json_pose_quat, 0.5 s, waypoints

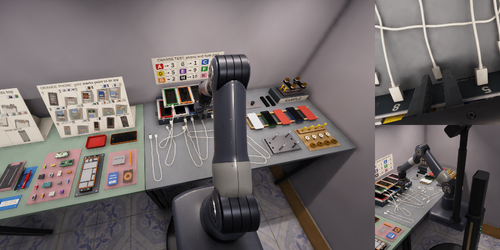R 579 -65 46, -1 0 -100, -6 100 0, 18. Base. Head -11 52. Camera 14 139 735, 60 -12 -79, -19 -98 0
{"arm": {"position": [0.579, -0.065, 0.046], "rotation": [0.004, 0.032, -0.999, -0.001], "gripper": 0.018}, "base": [0.000, 0.000, 0.000], "head": [-0.190, 0.909]}

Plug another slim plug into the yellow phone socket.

{"arm": {"position": [0.580, -0.067, 0.012], "rotation": [0.004, 0.041, -0.999, -0.001]}, "head": [-0.191, 0.908]}
